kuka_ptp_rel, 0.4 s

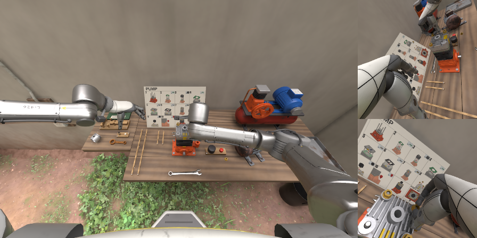R joints 46 34 -66 118 18 -95 86, 588 -69 218, 0 0 -100, 100 -10 0, 2, tips 18 39 122, 18 64 124, 7 49 67, -11 47 60. L joints 69 80 -91 129 60 -30 26, 548 235 280, 0 0 -100, -62 79 0, 104, tips 9 10 133, 25 -111 135, 7 -113 136, -11 -113 132. Torso joints 845. Base. Head 0 49. Camera 135 1 781, 66 0 -75, 0 -100 0

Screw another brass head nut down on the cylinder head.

R: PTP_REL {A1 0.31, A2 1.75, A3 -0.03, A4 0.89, A5 1.23, A6 3.64, A7 -3.76}
R: GRIP(3.1)
R: SET_thumb({thumb_x 0.0, thumb_y -11.9, thumb_z 3.7})
R: SET_index({index_x -2.5, index_y 14.4, index_z 6.6})
L: PTP_REL {A1 0.02, A2 -0.05, A3 0.00, A4 -0.03, A5 0.01, A6 -0.03, A7 0.01}
L: GRIP(103.1)
